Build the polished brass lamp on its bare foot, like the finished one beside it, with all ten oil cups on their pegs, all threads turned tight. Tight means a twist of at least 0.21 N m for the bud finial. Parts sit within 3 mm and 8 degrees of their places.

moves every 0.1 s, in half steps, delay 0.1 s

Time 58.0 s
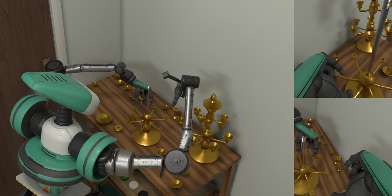C537 R541756587475597506522500598038t515511625i515583625m506544574r490540566l479539560e537759494 L505791623512586451403500477024t515481624i516425625m506457573r490460566l479461560e392758641

L448484594500490500500
L445490592500490500500t500501500e459504507
L445490592500490500500e460498503
L448488594502490500500e470500502
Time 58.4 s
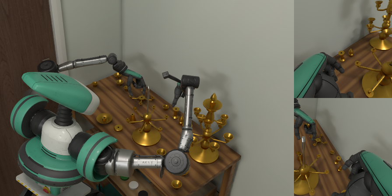C537 R541756587475597506522500598038t515511625i515583625m506544574r490540566l479539560e537759494 L495788643516586452405500469030t515484624i515421625m506457575r490460566l478461560e383759643

L454482595502490500500
L458482595500490502500
L460478595500490502500
L456480595500492500500
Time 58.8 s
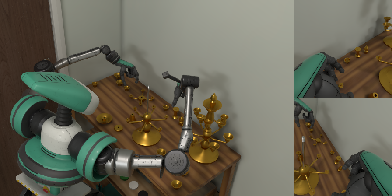C537 R541756587475597506522500598038t515511625i515583625m506544574r490540566l479539560e537759494 L485784663519586453407500463030t515484624i515421625m506457575r490460566l478461560e378760643

L452486593502492500500
L445500584502490500500e496496502
L442512572500490500500e484500501
L450516552
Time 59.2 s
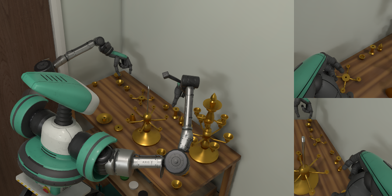C537 R541756587475597506522500598038t515511625i515583625m506544574r490540566l479539560e537759494 L475783681522587455410500457030t515484624i515421625m506457575r490460566l478461560e379760643

L463516533500496500500
L481510515
hold
hold
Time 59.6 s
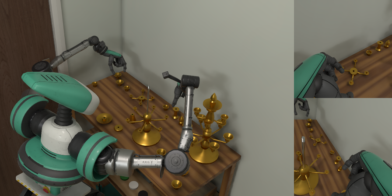C537 R541756587475597506522500598038t515511625i515583625m506544574r490540566l479539560e537759494 L469786688523586455411500454030t515484624i515421625m506457575r490460566l478461560e376761643

hold
B500500499
B500498492
B500495479
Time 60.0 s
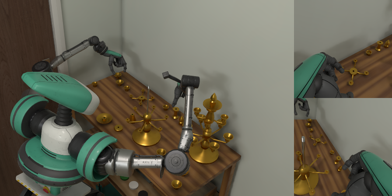C537 R541756587475597506522500598038t515511625i515583625m506544574r490540566l479539560e537759494 L469786687523586455411500455030t515484624i515421625m506457575r490460566l478461560e376761643

B500491463
B500488448
B500485437
B500483429
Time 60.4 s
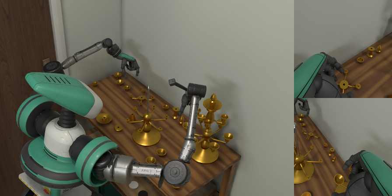C537 R551756569476597508533500594038t515511625i515583625m506544574r490540566l479539560e536759480 L491786677518586453406500465030t515484624i515421625m506457575r490460566l478461560e390761644

B499482425
B499482424
B499483428
B500484435
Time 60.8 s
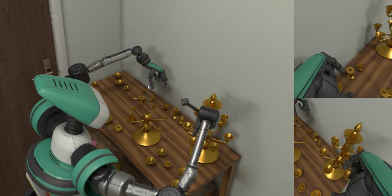C537 R563756533478597514553500585038t515511625i515583625m506544574r490540566l479539560e530759450 L528786651507587450401500486030t515484624i515421625m506457575r490460566l478461560e421761641

B500487445
B500490458
B500494474
B500498489
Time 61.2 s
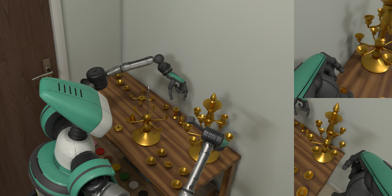C537 R568756507480597517564500577038t515511625i515583625m506544574r490540566l479539560e521759428 L550786629500587450400500501030t515484624i515421625m506457575r490460566l478461560e445761634

hold
hold
hold
hold
